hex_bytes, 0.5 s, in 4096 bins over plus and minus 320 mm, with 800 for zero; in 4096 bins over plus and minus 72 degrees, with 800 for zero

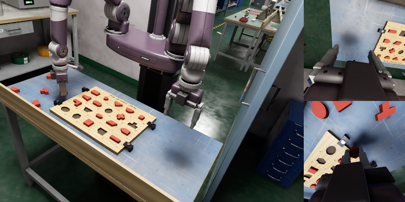R -358 617 913, 0 100 1, -40 -1 92, 29. L 165 447 586, 0 100 -1, -84 0 55, 94. Base. Camera 682, 8 55 83, 99 -15 0

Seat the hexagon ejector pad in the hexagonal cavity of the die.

7445128137E47DE7B6FFF7FF7FB801800800800000800800800
